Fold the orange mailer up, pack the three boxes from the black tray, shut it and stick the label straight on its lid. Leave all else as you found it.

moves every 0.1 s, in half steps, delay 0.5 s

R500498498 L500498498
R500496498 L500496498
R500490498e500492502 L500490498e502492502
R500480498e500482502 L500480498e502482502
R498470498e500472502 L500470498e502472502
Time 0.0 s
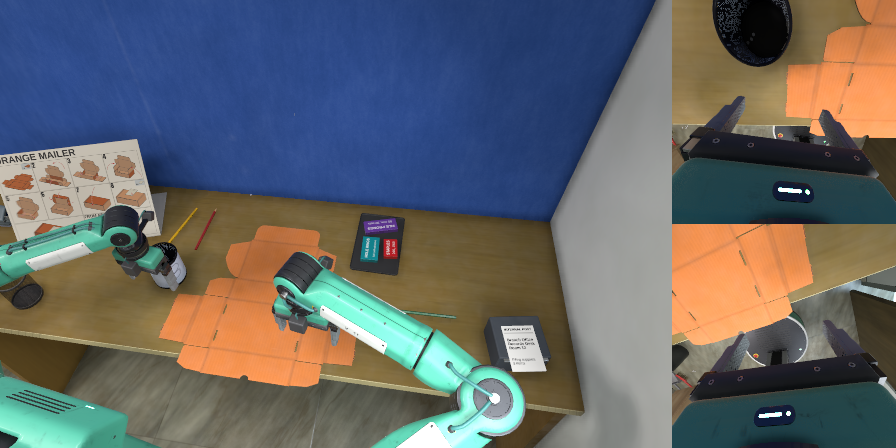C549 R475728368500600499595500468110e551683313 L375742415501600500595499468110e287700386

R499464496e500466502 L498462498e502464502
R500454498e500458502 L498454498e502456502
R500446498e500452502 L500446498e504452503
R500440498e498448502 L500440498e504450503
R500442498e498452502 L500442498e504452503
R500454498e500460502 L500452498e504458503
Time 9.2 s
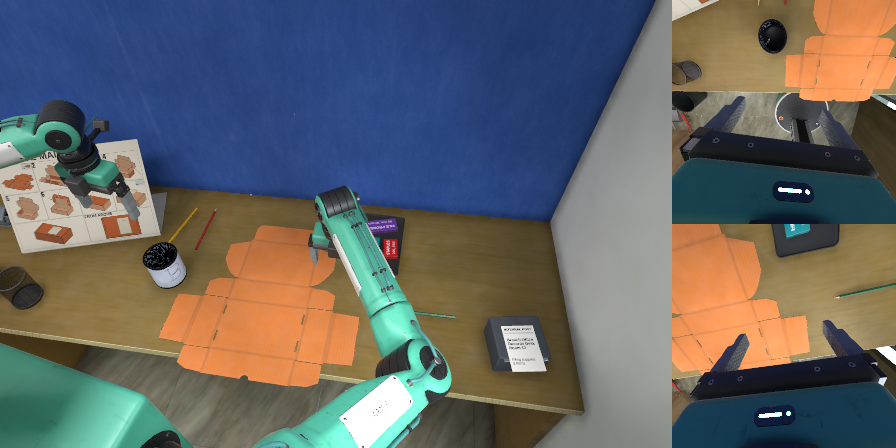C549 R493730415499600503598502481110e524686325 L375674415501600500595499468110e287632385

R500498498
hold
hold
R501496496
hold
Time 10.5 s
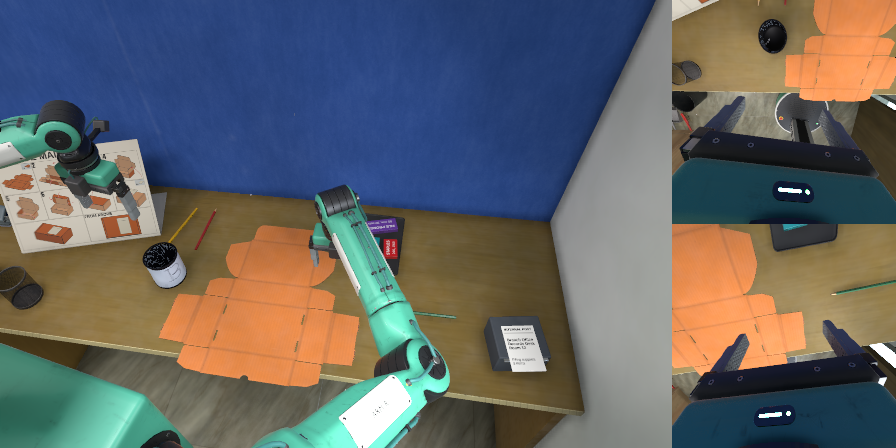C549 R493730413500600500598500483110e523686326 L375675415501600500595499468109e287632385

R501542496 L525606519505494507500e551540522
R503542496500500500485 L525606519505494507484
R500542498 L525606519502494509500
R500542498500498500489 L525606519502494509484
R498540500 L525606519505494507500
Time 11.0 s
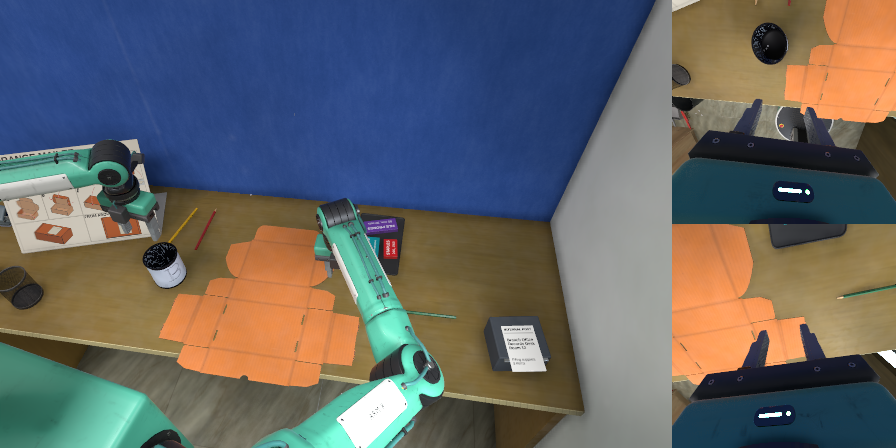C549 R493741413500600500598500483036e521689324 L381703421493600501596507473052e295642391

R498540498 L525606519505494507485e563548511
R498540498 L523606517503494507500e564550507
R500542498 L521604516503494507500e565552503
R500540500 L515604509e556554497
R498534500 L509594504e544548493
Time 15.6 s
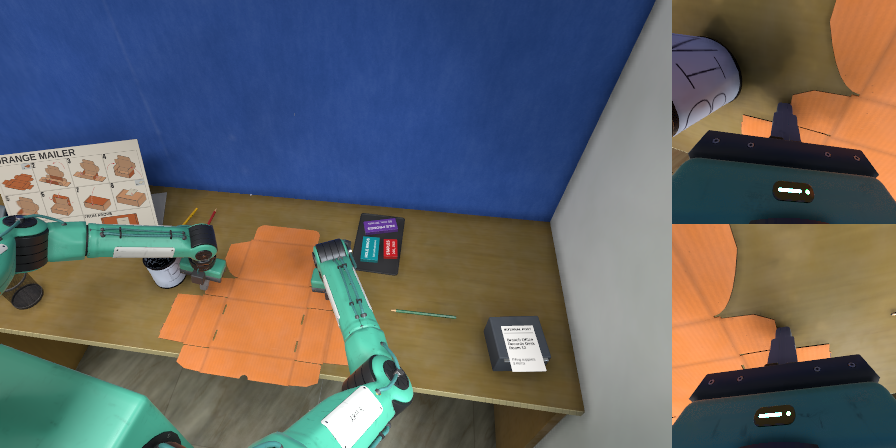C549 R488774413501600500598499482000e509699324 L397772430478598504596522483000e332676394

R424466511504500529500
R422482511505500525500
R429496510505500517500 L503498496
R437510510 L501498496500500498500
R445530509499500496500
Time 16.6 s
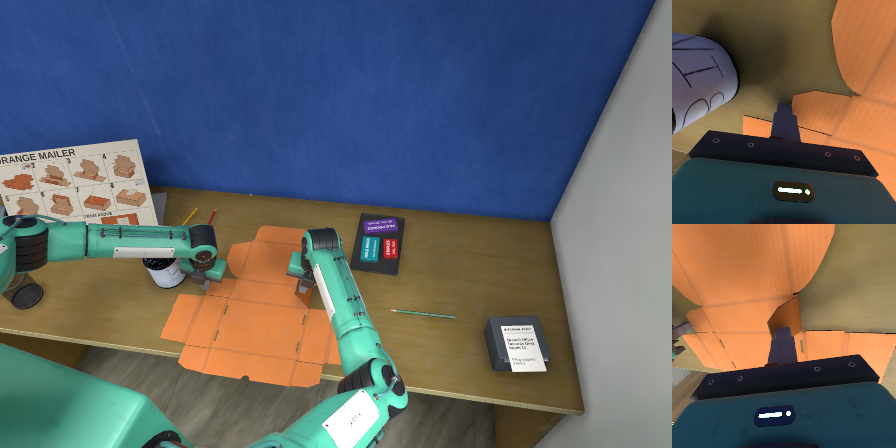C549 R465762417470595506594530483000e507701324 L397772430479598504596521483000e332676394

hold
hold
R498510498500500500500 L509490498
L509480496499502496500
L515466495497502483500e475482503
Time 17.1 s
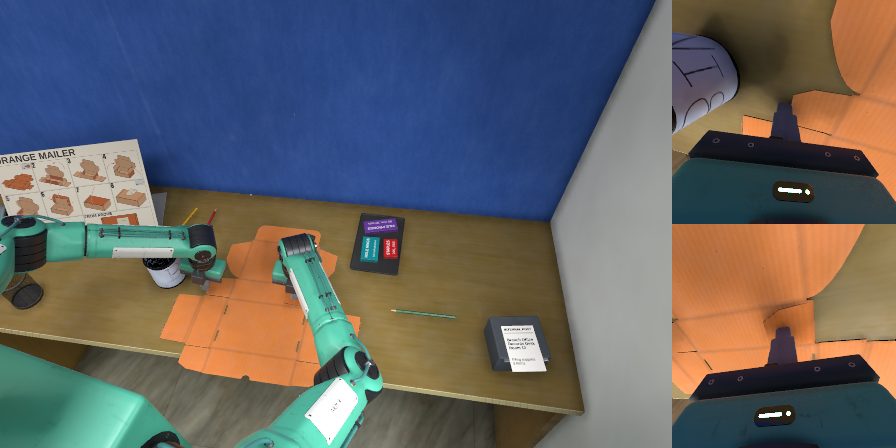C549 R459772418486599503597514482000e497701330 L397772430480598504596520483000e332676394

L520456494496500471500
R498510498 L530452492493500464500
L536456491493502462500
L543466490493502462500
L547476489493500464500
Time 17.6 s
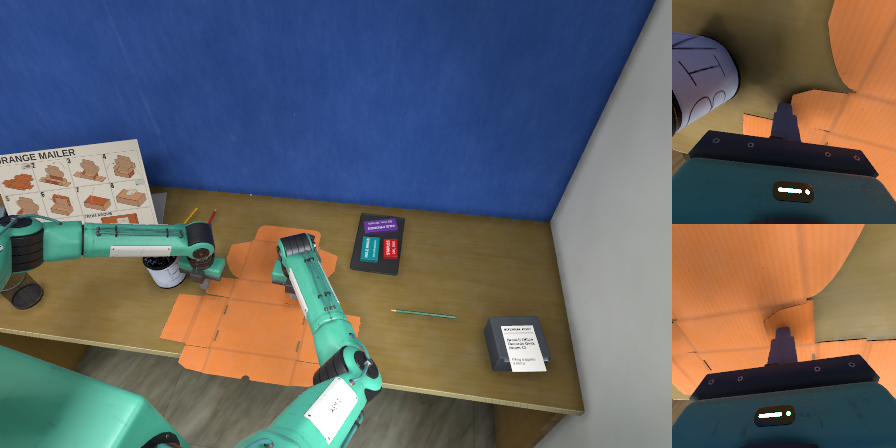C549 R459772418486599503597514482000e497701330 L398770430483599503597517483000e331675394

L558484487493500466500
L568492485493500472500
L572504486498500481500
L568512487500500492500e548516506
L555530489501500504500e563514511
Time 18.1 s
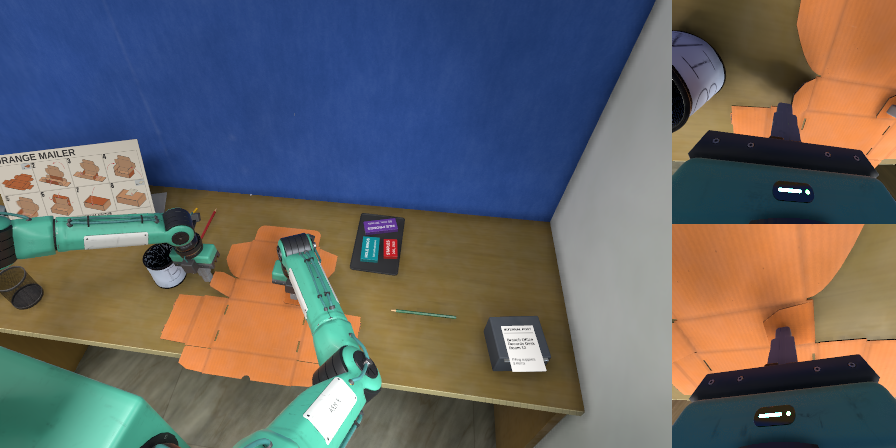C549 R460772418487599503598514483000e496701330 L404759429513599498598487482000e318672393

L545546491503500517500
L530556494504500523500
L517556497505500524500
L506536499505500515500
hold
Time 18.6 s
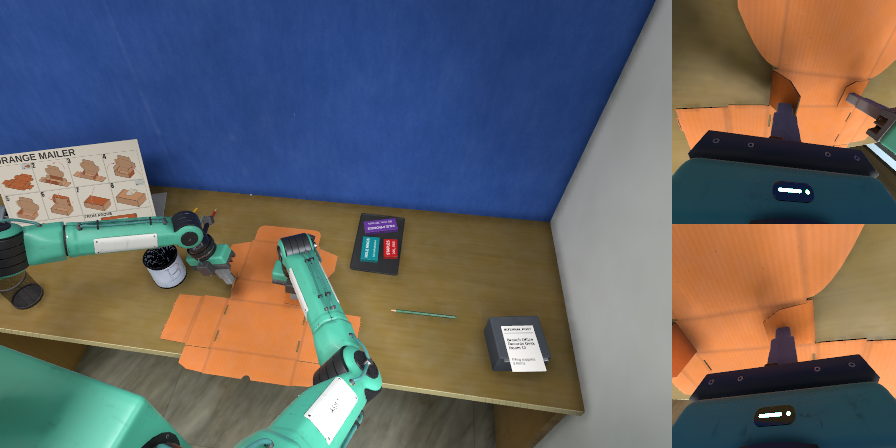C549 R459772418486599503597514483000e496701330 L420760426529595495594470483000e322677392

L500506498
hold
R499504496 L500498498
R503468495501500504500 L496462499498500498500
R508426489 L488422498499500496500e461464513
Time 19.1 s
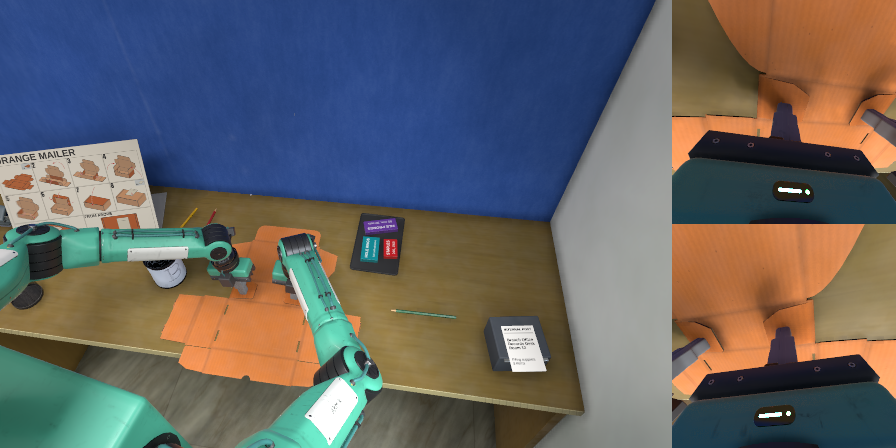C549 R460772418486599503597514483000e496701330 L426771425514599498597486482000e338680393

R520408471501502496500 L471406482502500502500e452450517
R527424446498500487500 L455422460502500513500
R536462422496500487500e557502458 L441460439502500513500
R539494406496500491500e561510439 L431494425500500508500
R543512396497500493500 L425512418501500506500
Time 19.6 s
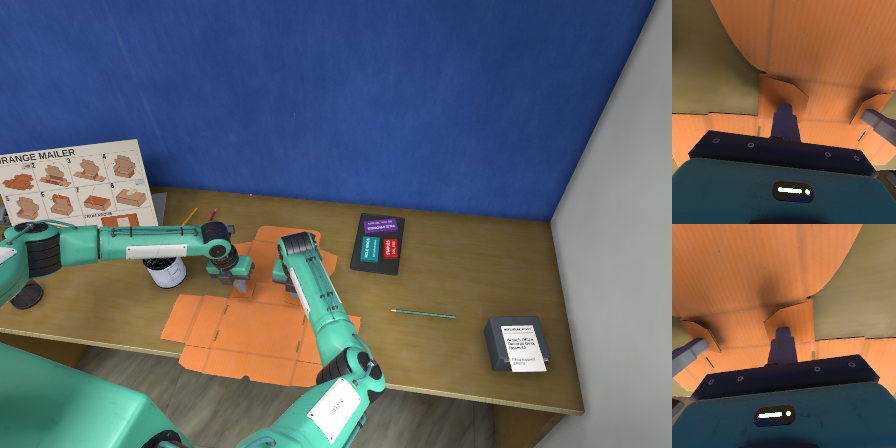C549 R460768418485599503597515482000e498702329 L426767425514599497597485483000e337680393

R541514396497500495500 L425510418501500506500
R542512394497500495500 L425510418501500506500
R542512394497500495500 L427510418499500506500e441496478
R541514396499500496500 L427512418499500506500
R540518402499500496500 L430514421501500506500
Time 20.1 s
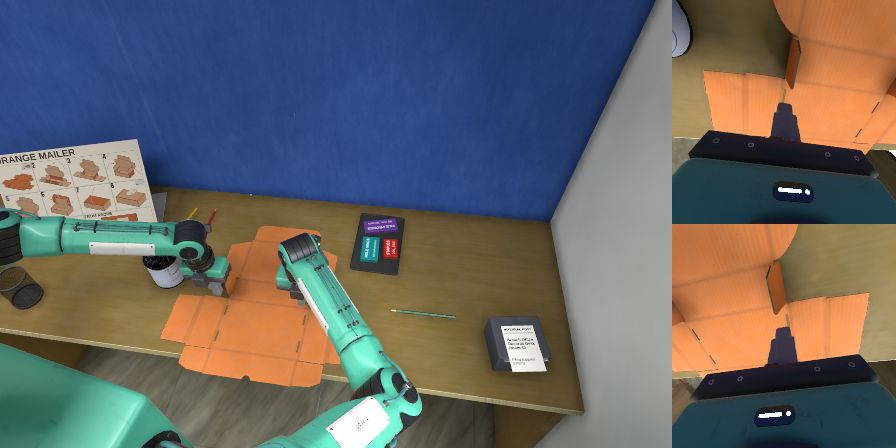C549 R468756402493600502598507482000e513701319 L412755412508600499598492482000e322671394

R530536422497500495500 L446534436501500506500
R519552447 L464552456
R508544471 L482544478
R505522487 L492522490
hold
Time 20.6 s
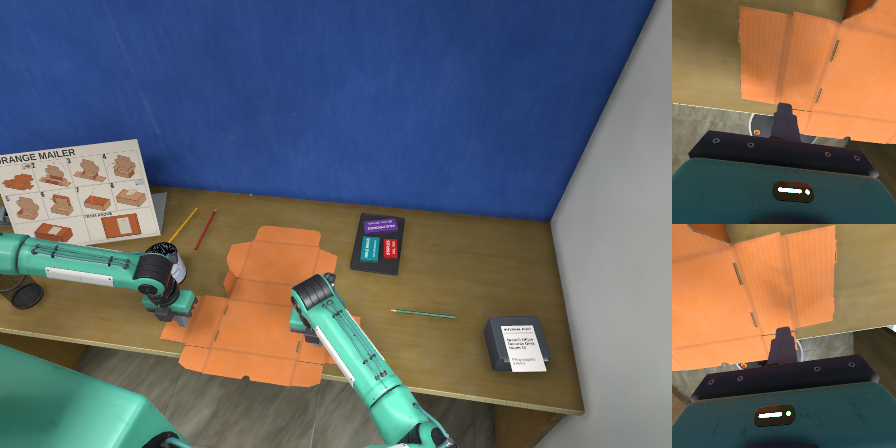C549 R479760375498600501598503482000e527704297 L392758391503600500598497482000e305671388

L499500496
hold
hold
hold
hold
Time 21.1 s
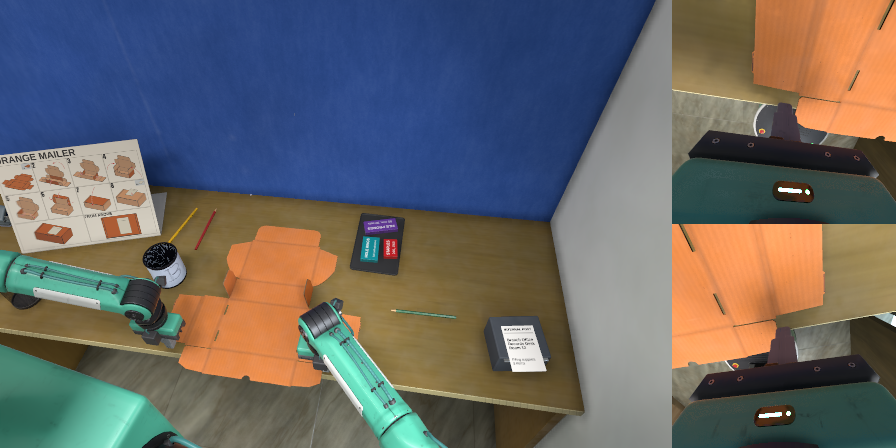C549 R483768365499600500598501482000e531705286 L386767384500600500598500482000e300675383

R498500500
L502500500
hold
L500500498
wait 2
R504516501500498498500 L506516499
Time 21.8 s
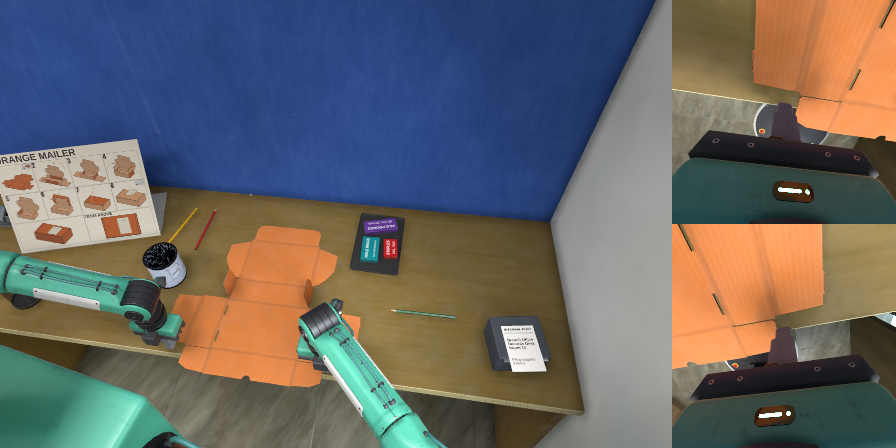C549 R483769365499600500598501482000e531705286 L386767383500600500598500482000e299675383

R509534504 L515532499e527516506
R505534503500498498500 L513532498500500502500
R500520502 L509518498
R485506501 L509508496
R477506504502500500500 L511502496
R475506503 L509500498
hold
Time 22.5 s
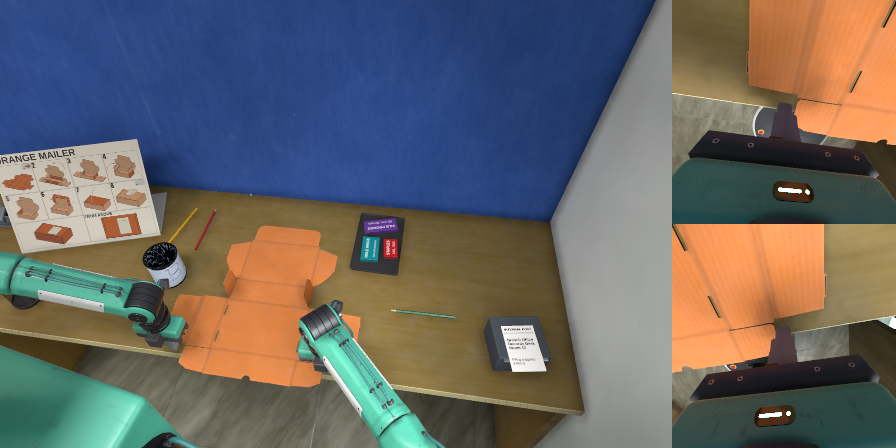C549 R483772366500600500598500483000e530706286 L387770383500600500598500482000e302677383

R484498501 L504500499
R482486500501500506500
R475464501503500517500
R467444502505500527500
R450440504507498534500e512492492
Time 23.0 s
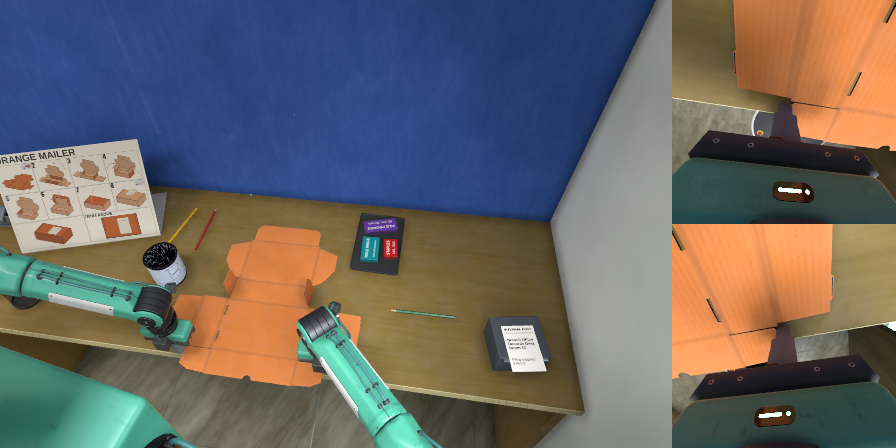C549 R482774367502600500599498483000e528706287 L390773383499600500598501482000e305678384

R435448507507498534500 L509500496499500496500
R421466509506498532500
R420484511503500525500
R427496510503500517500
R435512509
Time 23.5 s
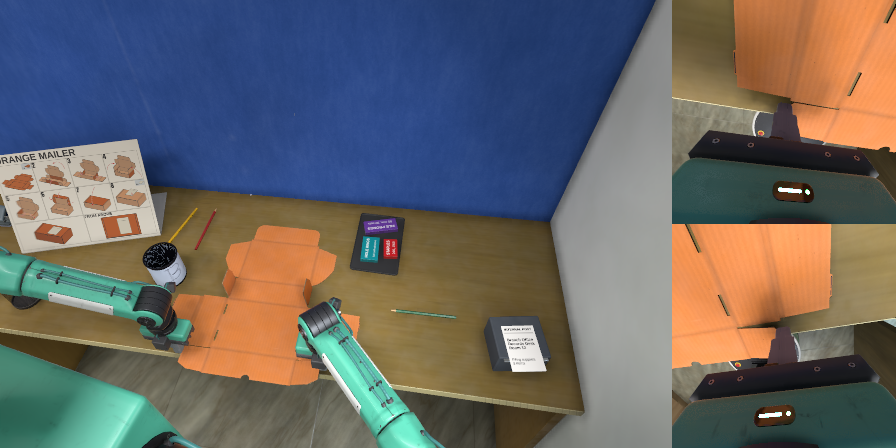C549 R480768367494600501598506483000e530705286 L389773383498600500598502483000e305678384

R445532507499500496500
R456546505497500483500
R471556504498500477500
R483556503498500477500
R494536499499500485500 L505498497
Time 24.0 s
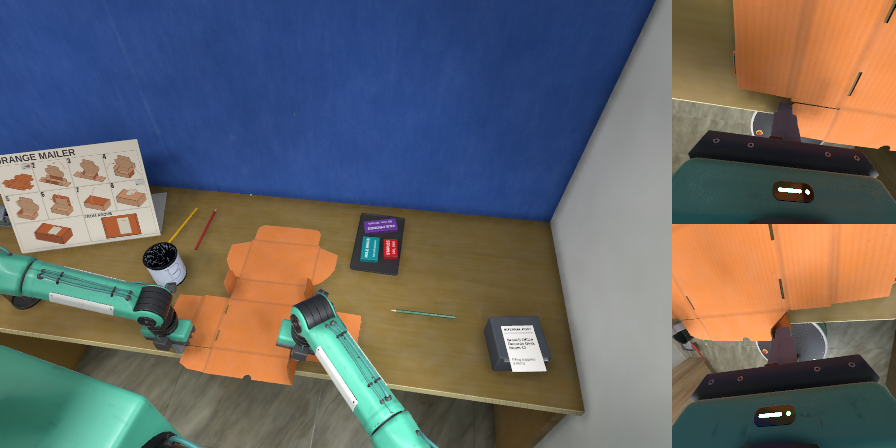C549 R463760370472596505594529484000e526708287 L390773383500600500598500483000e305679384

R498516498499500494500 L509498498
L511500498
L511498498
L509490498
L511478496499500496500
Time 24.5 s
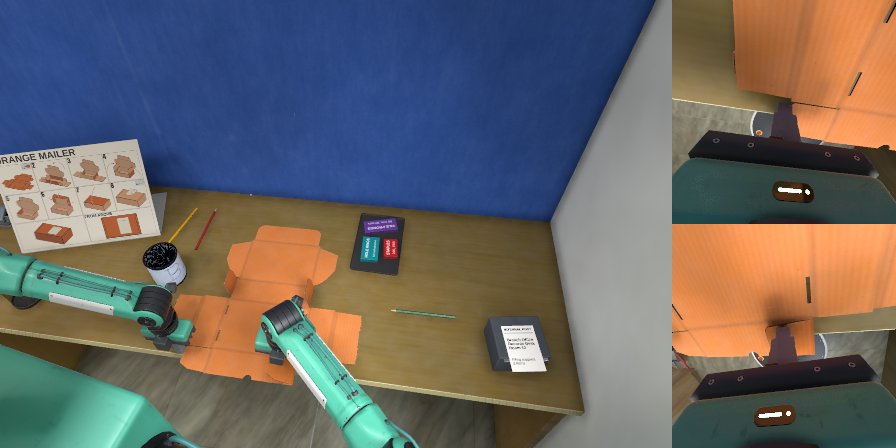C549 R453772372484599503597516484000e516713294 L390773383500600500598500483000e305679384

L519458496497500485500
L530444494495500473500
L545440491495500466500
L560448487494502468500e488486500
L572464486496502471500e507500504
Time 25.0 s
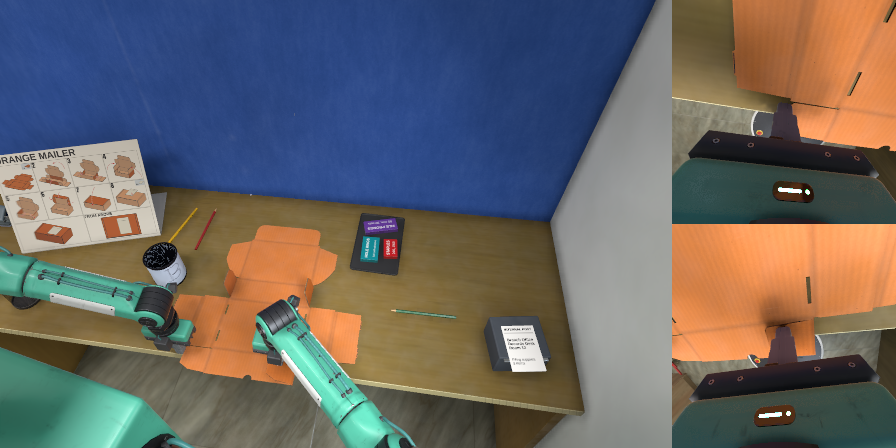C549 R453772372487599503598513484000e515713295 L390773383499600500599501483000e306679384

L578482485497500475500e522516504
L576502485497500483500e539528508
L568514487
L555532489501500506500
L542546492503500515500
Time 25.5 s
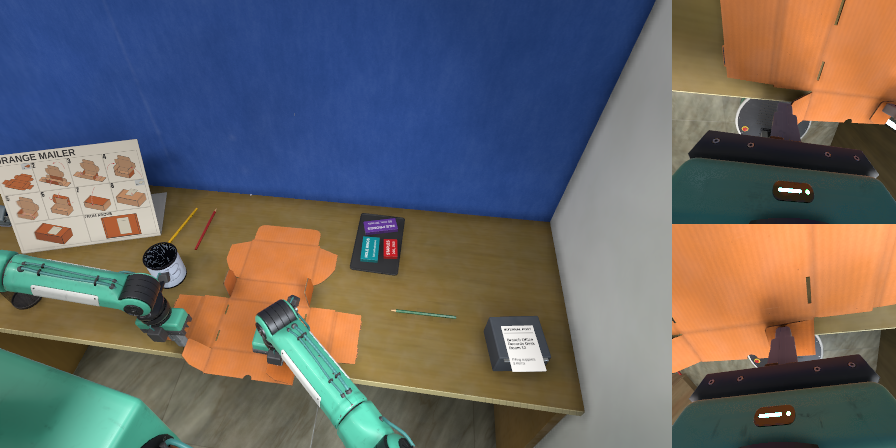C549 R453772372487599503598513484000e515713295 L397760382518598497597482483000e299674383

L527556495504500521500
L517556497504500523500
L507536497503500517500
hold
L498506498
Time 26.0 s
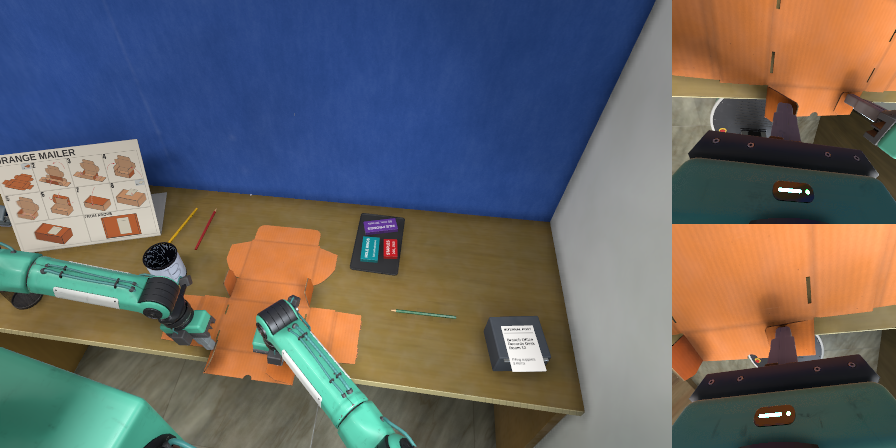C549 R453772372487599503598513484000e515713295 L415761379528596495595472484000e311680385

hold
R498508498 L498498498
R503472496499500504500 L494462499499500496500e484478509
R511430496501500504511 L487420504499500496511e468458516
R534408503501500496500 L468404518502500502500e463442521
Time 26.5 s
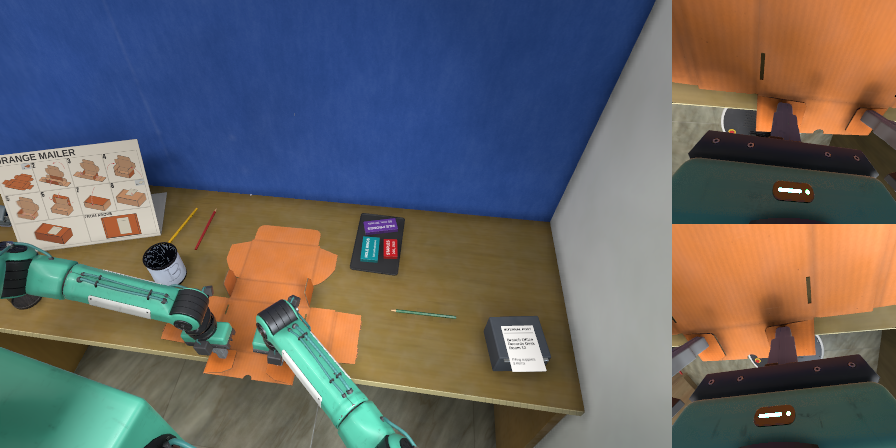C549 R453772372487599503598513484000e515713296 L419771378513599498598487483000e324686386

R557420511498500487521 L449422531502500511524
R582454527 L432454552502500511500
R596482538499500496521 L421484566501500506521
R606496540499502496500 L414498572499500504500
R604498539499500496520 L414502571499500504520
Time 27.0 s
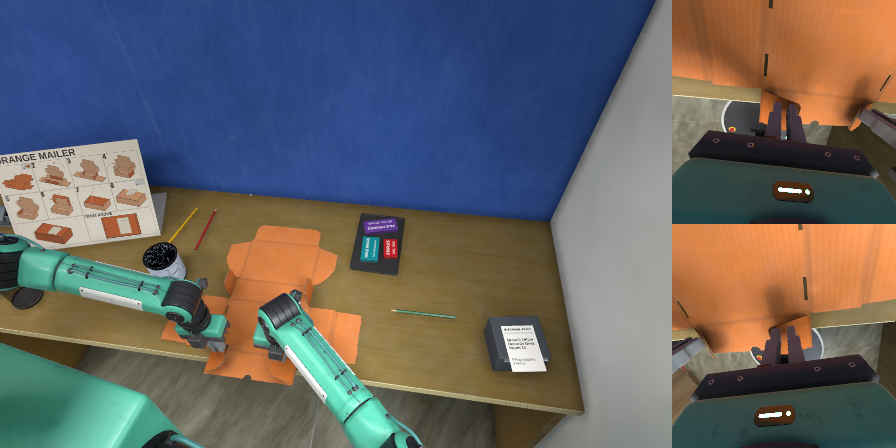C549 R454763372485599503598515484011e517712295 L417761379515599497597485483011e320682388

R602502539 L415506569e448468485
R597516536500500498504 L420516565502500502504
R566546526 L446544546
R532570513 L475570522
R510560502 L493560505
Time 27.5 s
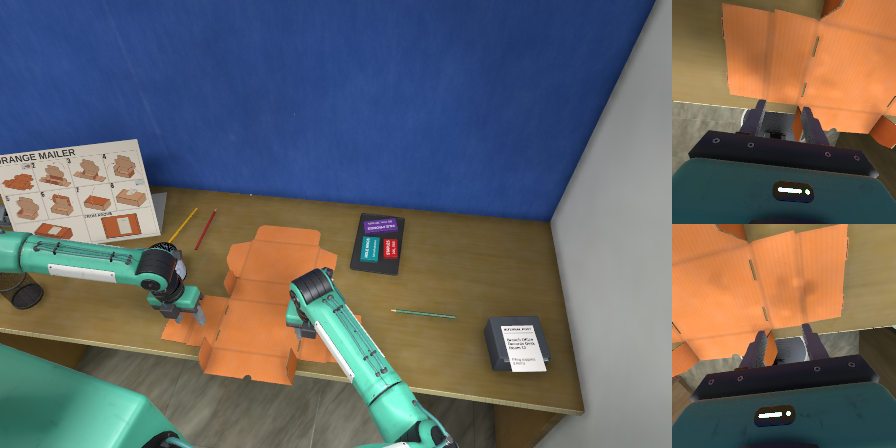C549 R477755380492600502598508483063e527704298 L398753394509600498598491483063e306671388

R502530500 L498530500
L500508498
hold
R500498498
hold
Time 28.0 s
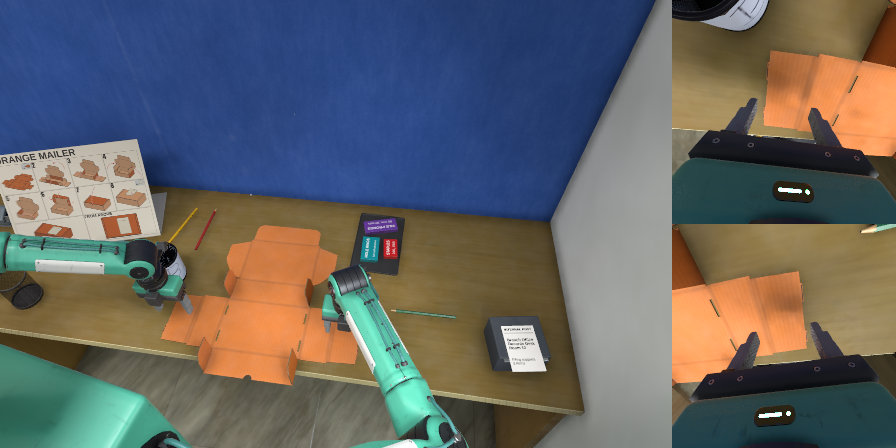C549 R495765387493600501598507483076e529701298 L384764407507600498598493483076e298669385

R500502498 L500502498500500502500
R500520500e496500509 L503518496
R502536502498500500500 L505534493
R499534504 L507532493500498500500
R496518501 L507518497
R490506500 L511506498
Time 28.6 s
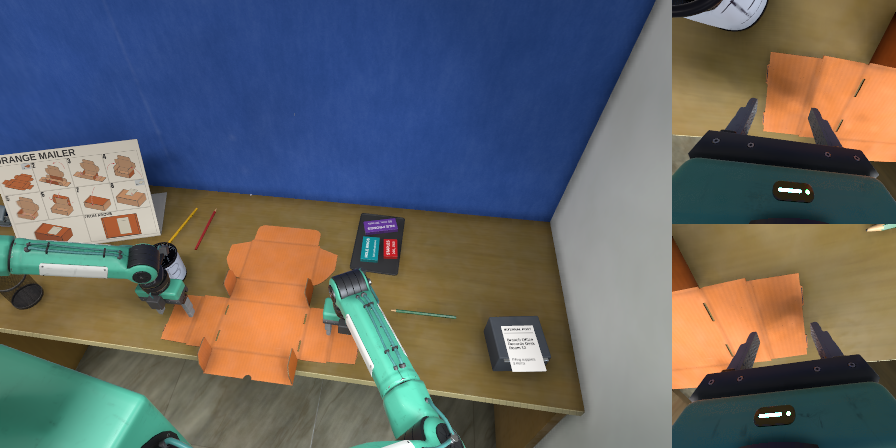C549 R495768387493600502598507483076e528702298 L384766407507600499598493483076e299671384

R484504499 L515502497e518502510
R480504500 L515500497
R479504502
R480504500
R482502500501498504500
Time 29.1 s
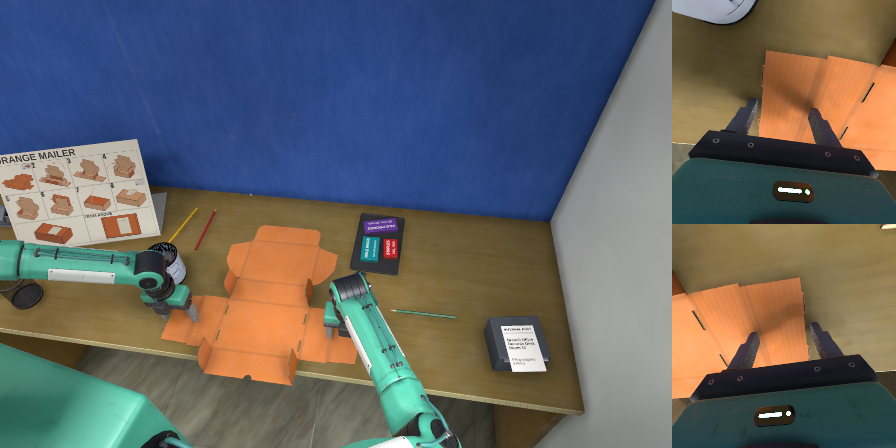C549 R495774388494600501598506483076e527702300 L385772406506600498598493484076e302674384

R484496499
R484484499501498506493
R482462500504498513500
R473444503504498521490
R458438504505500525500
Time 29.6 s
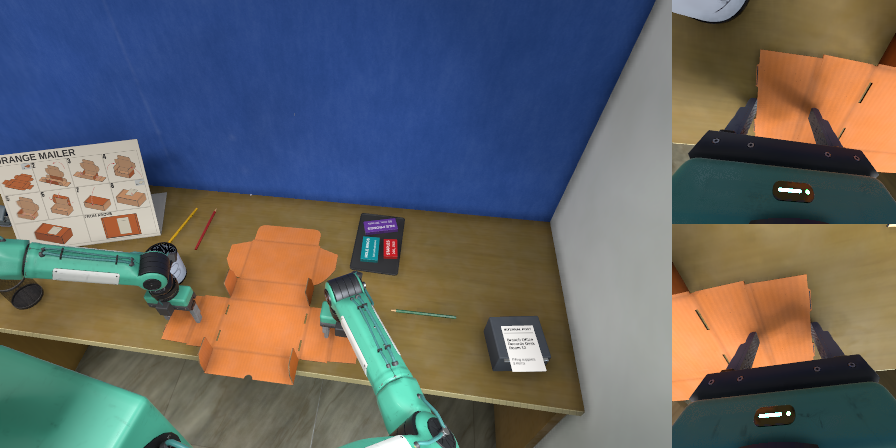C549 R493774388496600500598504483077e526703301 L387772406505600499599495484077e304674386

R444446505505500527490
R431462507505498527500
R421484509504498529490
R421512509504498529500
R438536506504498523486
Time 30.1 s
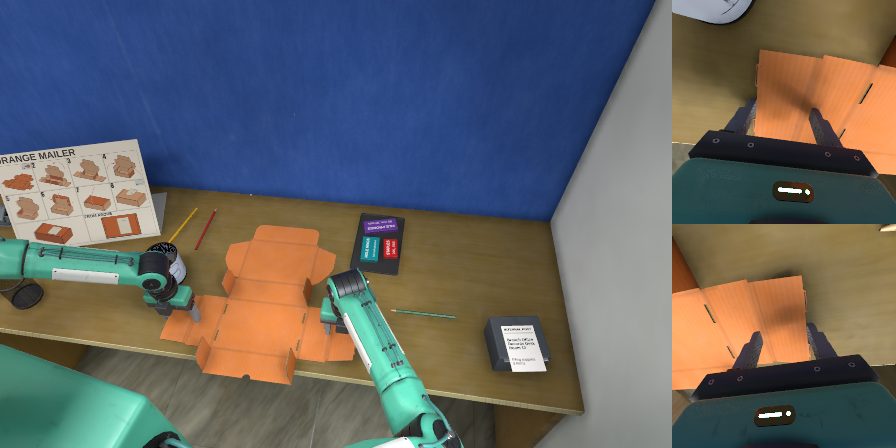C549 R492767388490599502598510484066e528702300 L386773406504600499599496484078e304674386

R488544498500500502500
R534526493498500479485
R557512489496500467500
R555518489495500464491
R538538491495500466500
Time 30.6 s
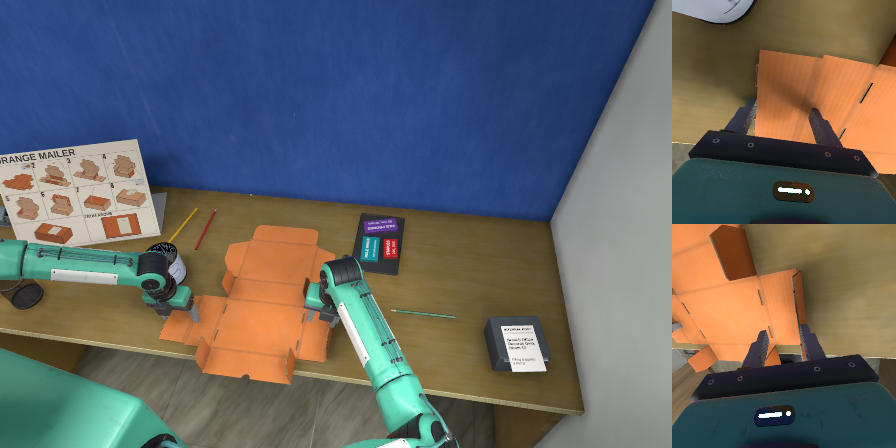C549 R477756391471595505594530485046e525703301 L386772406505600499599495484078e304674386

R520562494496500471500
R504544499497500483500
R500516498499500494490
hold
hold
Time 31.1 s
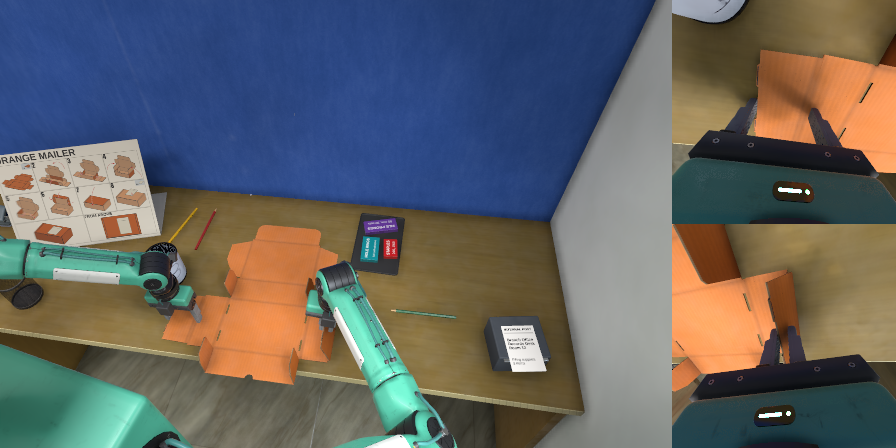C549 R484763390487599502598514484011e525703302 L387772406505600499599494484076e304674386

hold
L505500497
L509500496
L511500496
L511498496
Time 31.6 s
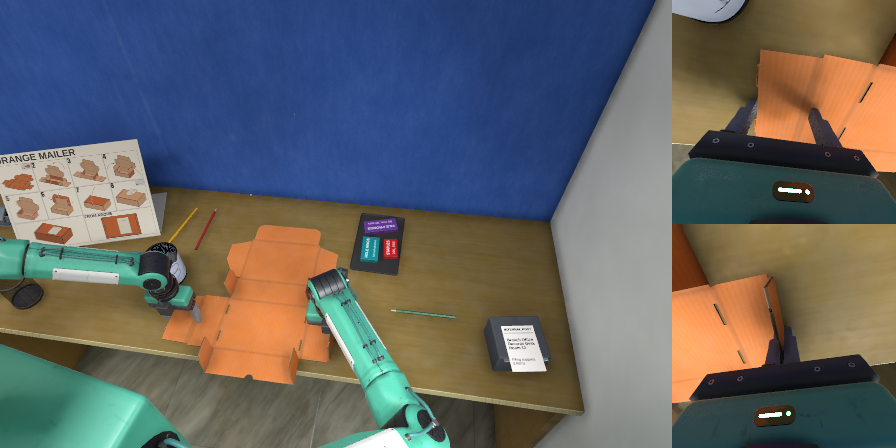C549 R487772389500600499599499484002e522704304 L387772406506600499599494484077e304674386

L511494496
L509486496
L511470496500502492493
L515450495499500484500
R490498500 L526438493496500477489
L538438491496500477500
